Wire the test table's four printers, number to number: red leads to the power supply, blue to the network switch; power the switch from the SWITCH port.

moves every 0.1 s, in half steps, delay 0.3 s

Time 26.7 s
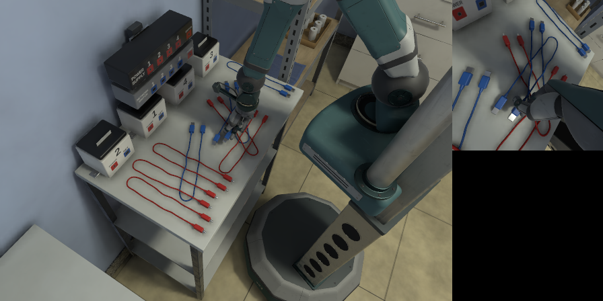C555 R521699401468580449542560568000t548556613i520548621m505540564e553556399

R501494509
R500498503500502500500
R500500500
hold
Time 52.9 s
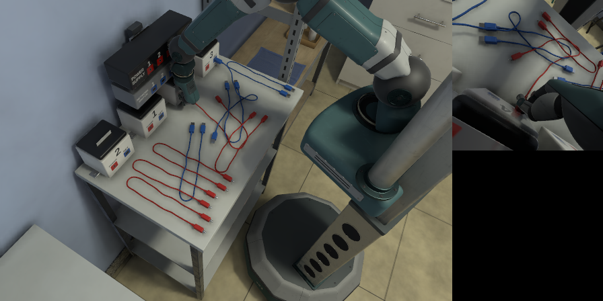C555 R475699441449577538560564452000t544563608i521553622m505540564e539578410

R500502500
R502500499
R502500499
hold
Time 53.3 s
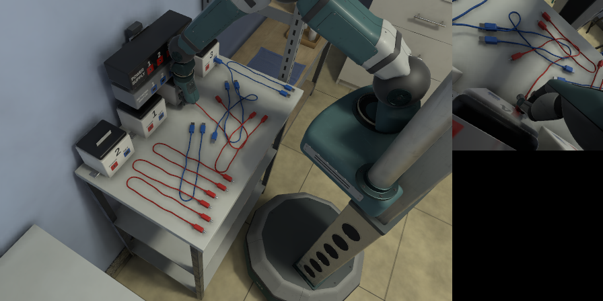C555 R475699441448577538560564452000t544562608i521553622m505540564e540577410

hold
hold
Rt510482507i500496499
Rt516466509
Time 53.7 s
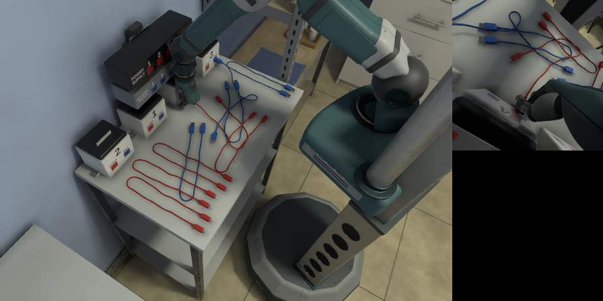C555 R475699440448576538560565453000t544560610i521551622m505540564e540576410

Rt514459508
Rt514485500
Rt513500495i500498500
Rt512506493
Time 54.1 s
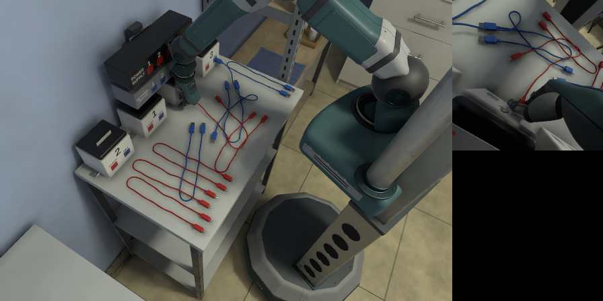C555 R475699440447576538560565453000t552545616i521550622m505540564e540576410

Rt510507493i500497499
Rt508503495
Rt502500499
Rt499498501i500497499
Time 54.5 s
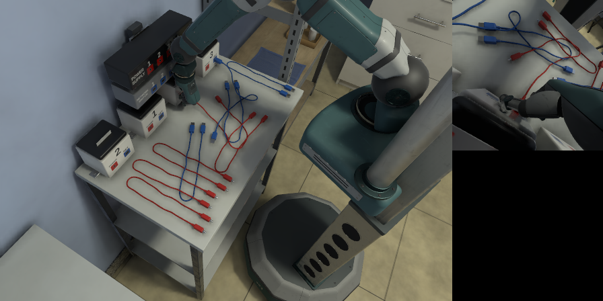C555 R475699440448576538560565453000t571540611i521548622m505540564e540576409

Rt497499502
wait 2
R501498502i499497499
R504494499
R515484494i500496499
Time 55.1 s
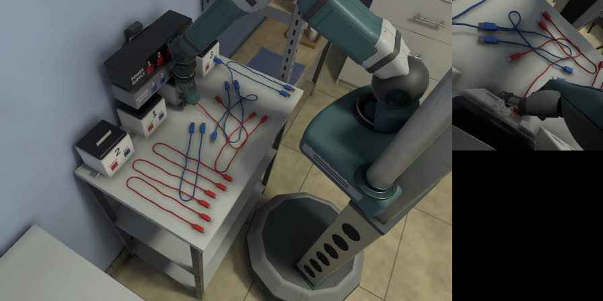C555 R475699440448576538560565453000t573540610i521547622m505540564e540576409

R530474490500504500500
R552472499499520498500
R568476515496538498500
R579484534496556498500
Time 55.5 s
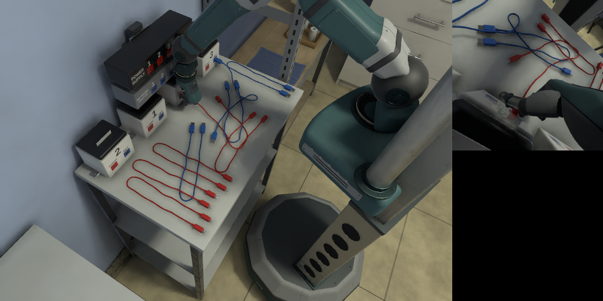C555 R477697439447576538560565453000t573540610i521545621m505540564e541574409

R587490545496568498500
R592494554495574496500
R587498555495572496500
R569510544498558497500
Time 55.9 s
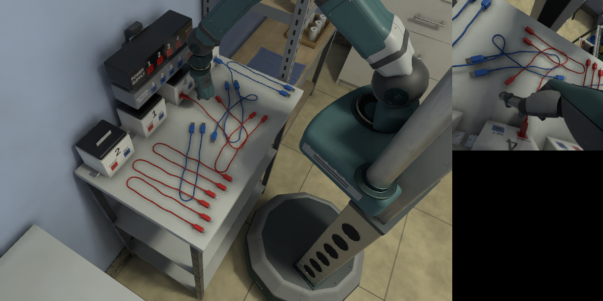C555 R492693444462577551543564436000t573540610i521543621m505540564e547567410

R546522529499540498500
R523528515499520498500
R509528506499508498500
R504518502500502500500
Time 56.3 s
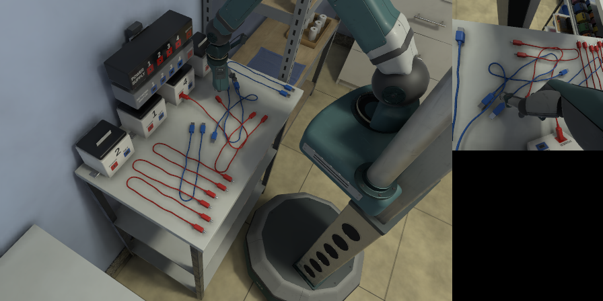C555 R508693454487579560514561422000t573540610i521543621m505540564e553564417

R500508500
hold
hold
R500502500
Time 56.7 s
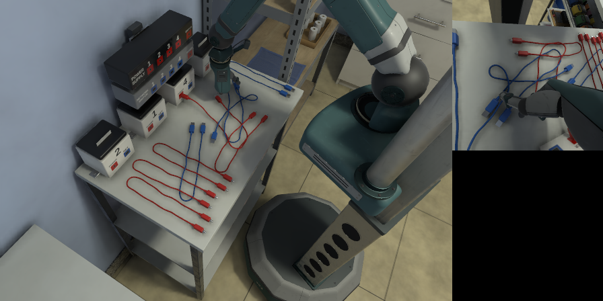C555 R511698456493579561506561421000t573540610i521543621m505540564e552567420

hold
hold
hold
Rt487510502i499502499
Rt487512501
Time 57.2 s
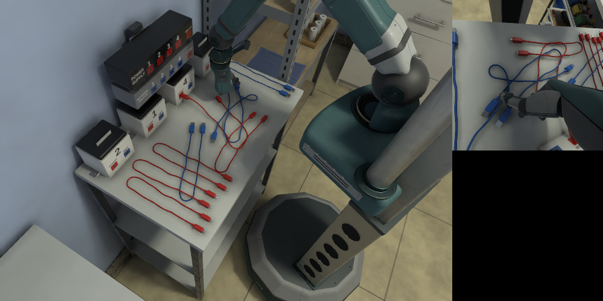C555 R511699456493579561507561421000t573540610i521543621m505540564e552567420

Rt490511500
Rt496506499
hold
hold
hold
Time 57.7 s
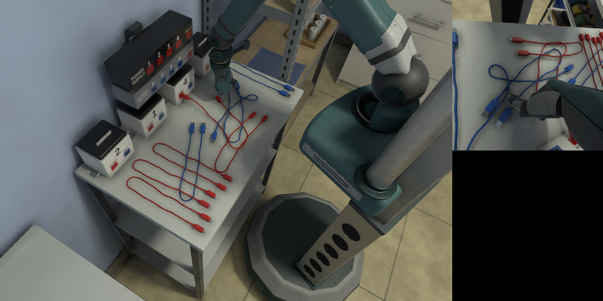C555 R511699456493579561507561421000t561551611i520545620m505540564e552567420

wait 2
R500504510
R498510521
R496518532501498502500
R494522536502496503500
R497526527
